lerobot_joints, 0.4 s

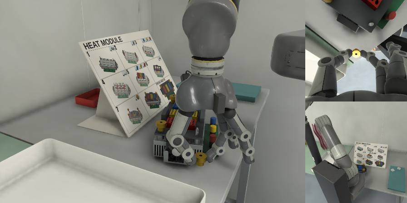R joints -80 32 -16 139 31 15 147, 206 309 68, 1 -1 -100, -48 -88 1, 20, tips 0 -22 175, 30 95 177, 0 21 177, -30 95 177. Torso joints 846. Base. Camera -67 699 361, 69 -64 -35, -68 -73 0
{"j1.pos": -80.0, "j2.pos": 31.9, "j3.pos": -15.7, "j4.pos": 138.6, "j5.pos": 31.4, "j6.pos": 15.4, "j7.pos": 146.7, "grip.pos": 13, "thumb_x.pos": 0.0, "thumb_y.pos": -22.3, "thumb_z.pos": 174.9, "index_x.pos": 30.3, "index_y.pos": 94.7, "index_z.pos": 176.5, "middle_x.pos": 0.0, "middle_y.pos": 20.6, "middle_z.pos": 177.2, "ring_x.pos": -30.3, "ring_y.pos": 94.6, "ring_z.pos": 176.5, "t1.pos": 845.6, "forward.pos": 0.0, "left.pos": 0.0, "turn_left.pos": 0.0}

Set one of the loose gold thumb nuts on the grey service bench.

{"j1.pos": -71.5, "j2.pos": 38.3, "j3.pos": -6.5, "j4.pos": 137.1, "j5.pos": 38.4, "j6.pos": 7.2, "j7.pos": 144.1, "grip.pos": 3, "thumb_x.pos": 0.0, "thumb_y.pos": -13.1, "thumb_z.pos": 171.9, "index_x.pos": 30.3, "index_y.pos": 94.3, "index_z.pos": 176.7, "middle_x.pos": 0.0, "middle_y.pos": 4.7, "middle_z.pos": 171.2, "ring_x.pos": -30.3, "ring_y.pos": 94.4, "ring_z.pos": 176.7, "t1.pos": 845.7, "forward.pos": 0.0, "left.pos": 0.1, "turn_left.pos": 0.0}
